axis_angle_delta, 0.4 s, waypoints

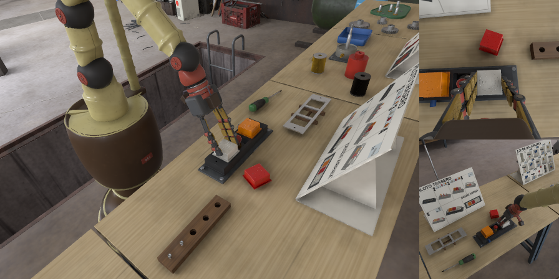R 617 28 73, 42 -1 -91, -2 -100 0, 52. Base. Camera 1005 -461 628, -51 56 -65, 78 62 -8

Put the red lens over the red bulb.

position: 0.0 0.0 0.0; rotation: 0.20 -0.98 0.05 0.3; gripper: 6.2
base: 0.0 0.0 0.0
